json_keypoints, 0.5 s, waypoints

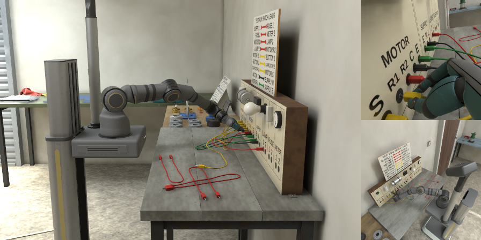R 654 199 77, 82 -7 -56, -9 -100 0, 0, tips 12 30 104, 14 48 105, 5 34 54. Base. Camera 371 -1556 499, -2 98 -21, 100 1 0
{"arm": {"points": [554.8, 207.8, 144.6, 654.5, 209.0, 77.2, 652.7, 189.0, 77.1], "thumb": [12.4, 30.1, 103.8], "index": [13.6, 47.8, 105.1], "middle": [4.7, 33.9, 54.0]}, "base": [0.0, 0.0, 0.000]}

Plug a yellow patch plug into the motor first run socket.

{"arm": {"points": [570.4, 212.2, 143.9, 671.1, 212.7, 77.8, 669.2, 192.8, 77.8], "thumb": [16.9, 58.0, 89.1], "index": [19.5, 18.8, 88.2], "middle": [4.6, 33.8, 53.9]}, "base": [0.0, -0.1, 0.000]}
